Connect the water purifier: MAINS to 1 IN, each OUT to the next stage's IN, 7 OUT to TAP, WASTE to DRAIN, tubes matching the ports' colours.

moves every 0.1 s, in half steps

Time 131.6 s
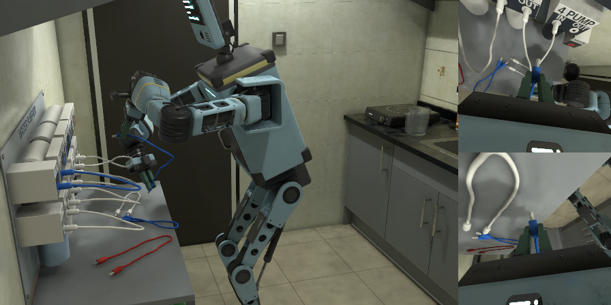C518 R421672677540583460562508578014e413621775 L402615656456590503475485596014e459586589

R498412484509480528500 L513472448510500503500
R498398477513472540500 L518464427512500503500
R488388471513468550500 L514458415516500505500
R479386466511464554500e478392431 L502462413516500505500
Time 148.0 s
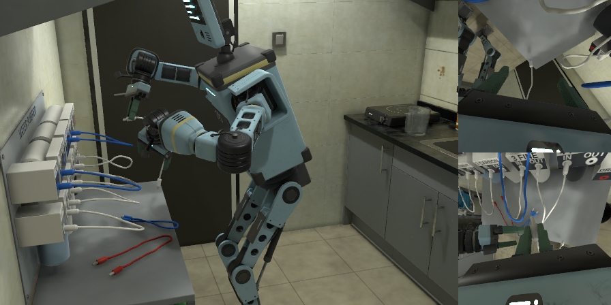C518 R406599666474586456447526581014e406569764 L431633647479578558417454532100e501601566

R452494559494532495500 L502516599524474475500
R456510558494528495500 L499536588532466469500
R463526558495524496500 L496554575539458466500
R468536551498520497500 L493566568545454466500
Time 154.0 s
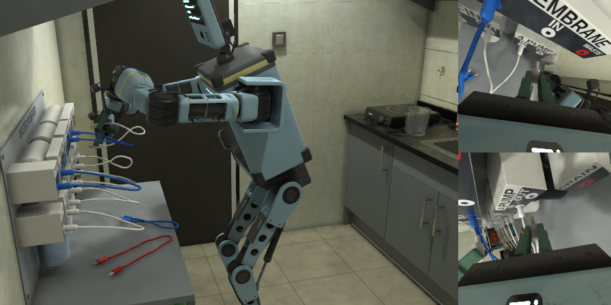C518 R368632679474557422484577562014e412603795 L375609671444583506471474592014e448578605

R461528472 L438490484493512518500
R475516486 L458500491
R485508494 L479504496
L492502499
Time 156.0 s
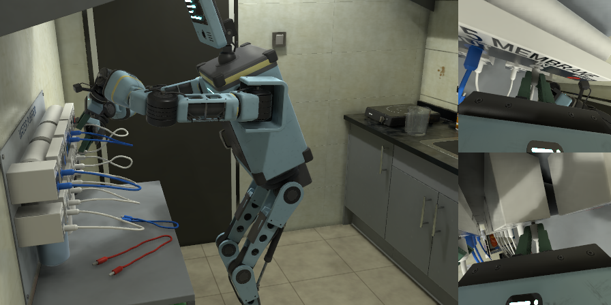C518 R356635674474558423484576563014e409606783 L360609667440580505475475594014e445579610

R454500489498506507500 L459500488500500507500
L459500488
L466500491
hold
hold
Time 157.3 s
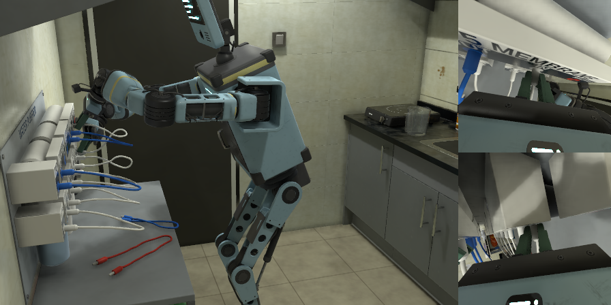C518 R355635674474557422483576562014e409605783 L359609667439579507476474594014e445579609

hold
R503498500 L503498500500500500500 B500500500
hold
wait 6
R503498500500500500512 L503498500500500500512
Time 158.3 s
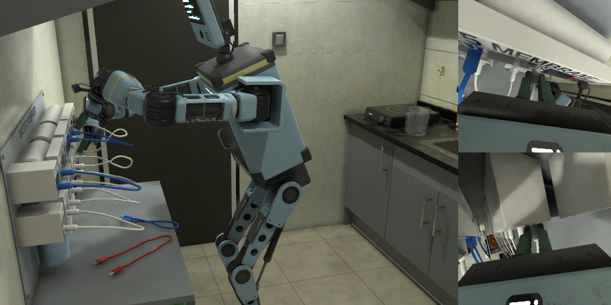C518 R355635674474557422483576562014e409605783 L359609667439579507476474594014e445579609

hold
hold
R498500501 L499500498
L497502500
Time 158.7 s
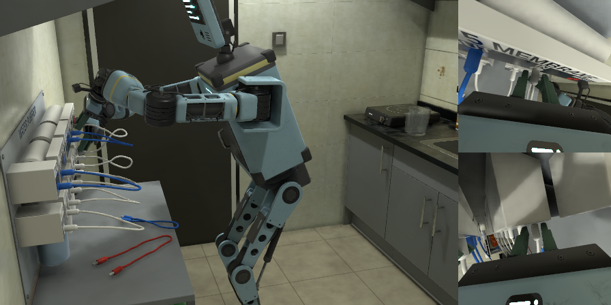C518 R355635674474557422483576562026e409605783 L359608667439579507476474594026e445579609

hold
hold
R503498500 L503498500
R505498504 L508496501
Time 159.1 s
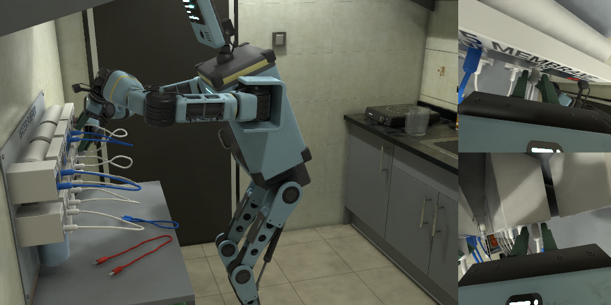C518 R355635674474557422483577562026e409605783 L359609667439579507476474594026e445579609

R507492512 L517488500
R511486522 L526476498
R523476538 L544462495
R537470552 L563450488
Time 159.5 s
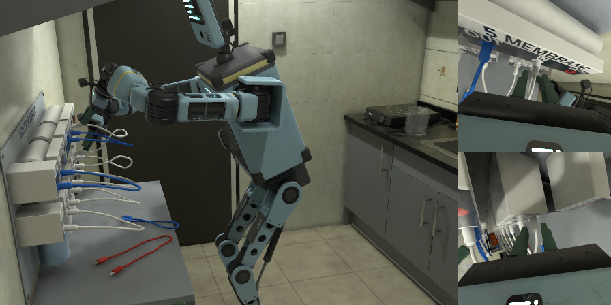C518 R359631681474557422483577562026e410604789 L367602666439579507476474594026e447576605

R550468567504500499500 L574448479
R565470576509498498500 L574452475e534472455
R575472584513498500500 L560466477499500498500
R579476588517496500500 L542476483
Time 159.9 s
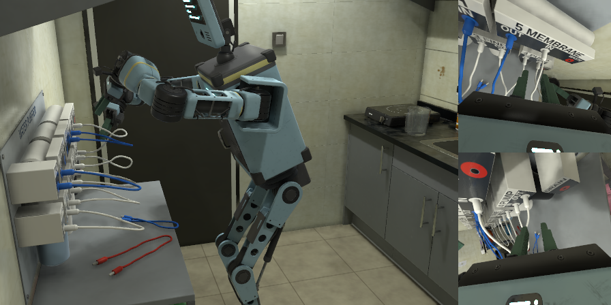C518 R374625698474563427482572568026e416598807 L381593661439579506476474594026e454571596

R581478592522496499500e542458576 L524488492
R583478590524496499500
R583478590526494498500
R583478590526494498500
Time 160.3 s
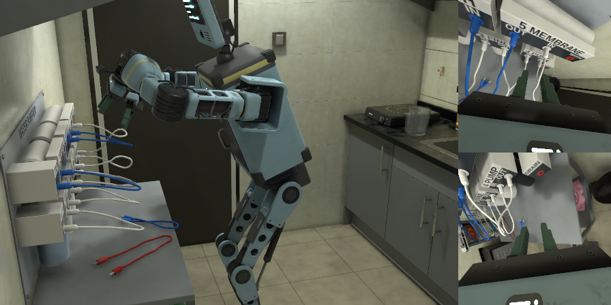C518 R391620718476575438481559579026e427590823 L383592661439579506476474594026e455571594

R578478587524496499500
R565482574522496499500
R549486556517496500500
R533490538512496499500
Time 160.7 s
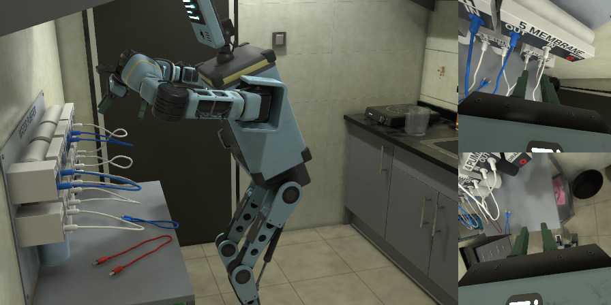C518 R404616732477583449478547586026e437585833 L383592661439579506476474594026e455571594

R517496520506498498500
hold
R500500500502500499500
hold
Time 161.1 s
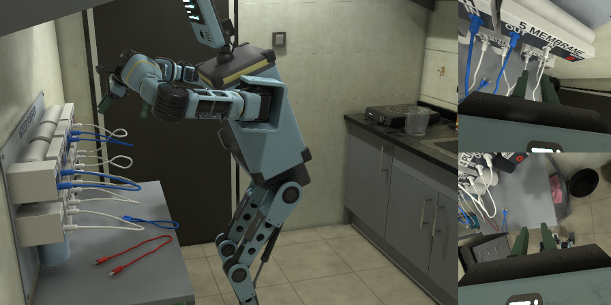C518 R406616734478584450478546586026e439585834 L383592661439579506476474594026e455571594

R500500500
B500501500
B500504500
B500508500
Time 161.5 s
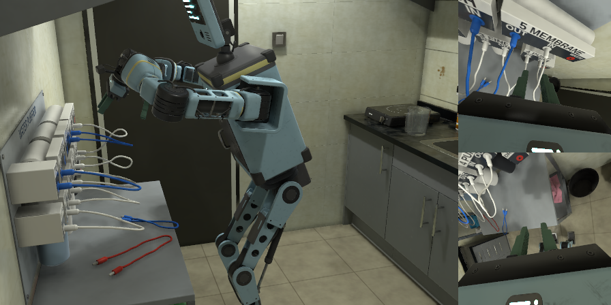C518 R406616733478584450479546586026e439585833 L383592660439579506476474594026e455571594

B500512500
B500516500
B500520500
B499524500
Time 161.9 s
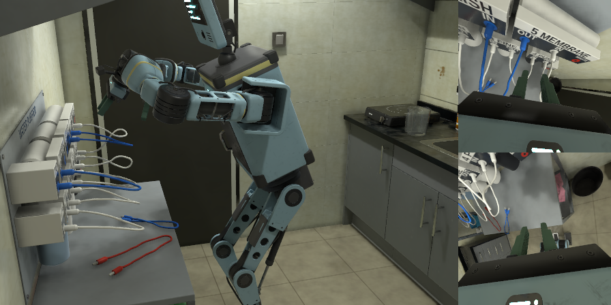C518 R408616726478584450479546586026e440585827 L385592653439579506476474594026e457571588

B499527500
L502500496 B500529500
B500532500
B499534500
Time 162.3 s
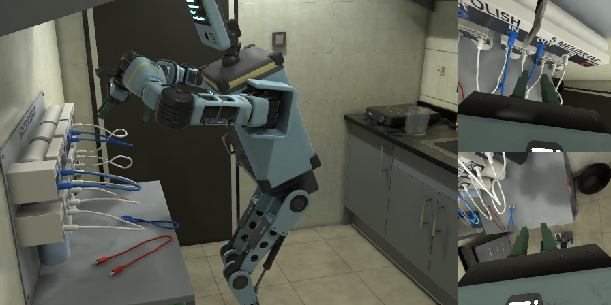C518 R411616713478584450479546586026e444585815 L389592640439579506476474594026e461571575

B499536500
B500537500
B500538500
B499538500
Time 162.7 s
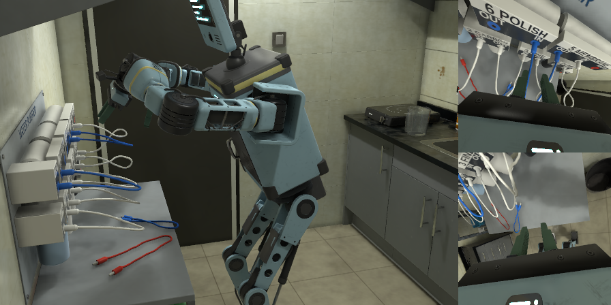C518 R416616697478584450479546586026e448585799 L393592624439579506476474594026e465571560

B499538500
B499537500
B500537500
B500536500
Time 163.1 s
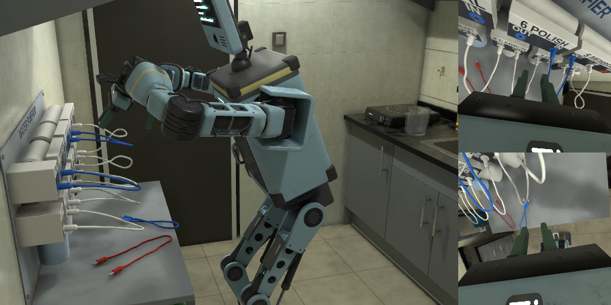C518 R420616681478584450478546586026e453585784 L398592608439579506476474594026e469571544

B500534500
B499532500
B499528500
B499526500
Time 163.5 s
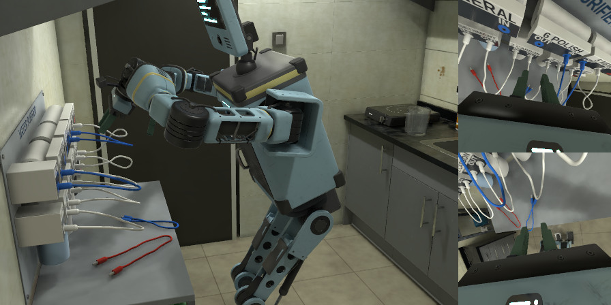C518 R424616668478584450478545586026e457585770 L401592595439579506476474594026e473571530

B500523500
B500519500
B500515500
B500512500
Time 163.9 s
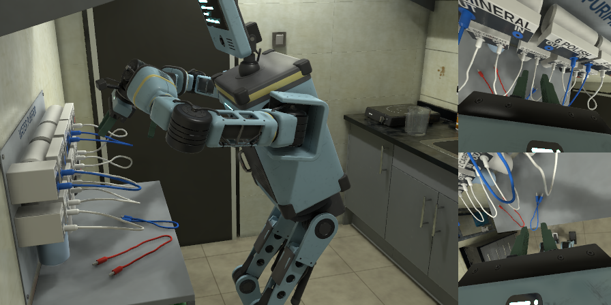C518 R426616661478584450479545586026e459585762 L403592587439579506476474594026e475571522

B500508500
hold
hold
hold
